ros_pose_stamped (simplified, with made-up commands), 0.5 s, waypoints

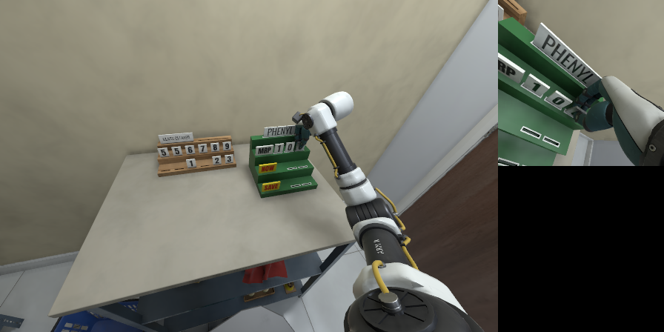R 524 -517 147, 1 -8 -100, 97 -25 3, 0, tips 14 39 124, 24 53 125, 6 54 125, -10 42 56, -22 42 51. Base. Head -28 35. Camera 119 -46 513, 66 -38 -65, -47 -88 5
pose: {position: {x: 0.5236, y: -0.5174, z: 0.1467}, orientation: {x: 0.792, y: 0.610, z: -0.020, w: 0.037}}
gripper: {position: 0.0000}
thumb: {thumb_x: 0.0144, thumb_y: 0.0385, thumb_z: 0.1238}
index: {index_x: 0.0238, index_y: 0.0531, index_z: 0.1248}
middle: {middle_x: 0.0057, middle_y: 0.0536, middle_z: 0.1249}
ring: {ring_x: -0.0098, ring_y: 0.0424, ring_z: 0.0559}
little: {little_x: -0.0221, little_y: 0.0419, little_z: 0.0505}
base: {forward: 0.0000, left: 0.0000, turn_left: 0.000}
head: {pan: -0.492, tilt: 0.615}

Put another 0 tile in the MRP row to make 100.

pose: {position: {x: 0.5240, y: -0.5177, z: 0.1461}, orientation: {x: 0.792, y: 0.610, z: -0.020, w: 0.037}}
gripper: {position: 0.0103}
thumb: {thumb_x: 0.0143, thumb_y: 0.0341, thumb_z: 0.1239}
index: {index_x: 0.0238, index_y: 0.0592, index_z: 0.1248}
middle: {middle_x: 0.0057, middle_y: 0.0598, middle_z: 0.1250}
ring: {ring_x: -0.0098, ring_y: 0.0424, ring_z: 0.0579}
little: {little_x: -0.0221, little_y: 0.0409, little_z: 0.0530}
base: {forward: -0.0002, left: 0.0000, turn_left: 0.000}
